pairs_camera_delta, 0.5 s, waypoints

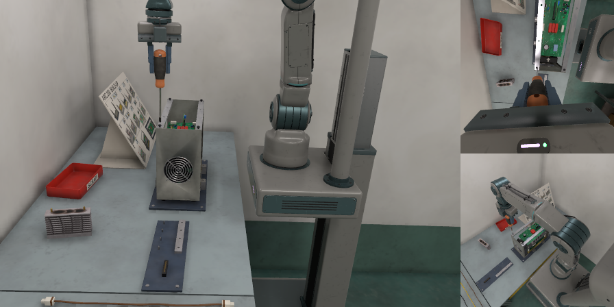R -191 -230 1133, -5 92 38, 98 -3 20, 31. Base. Camera 639, 6 -92 -38

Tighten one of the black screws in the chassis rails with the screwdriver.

position x=-2 y=-1 z=-1 rotation rx=+2.5 ry=-48.2 rz=-19.9 grip=-9 | base forward=+0 left=+0 turn_left=+0.0
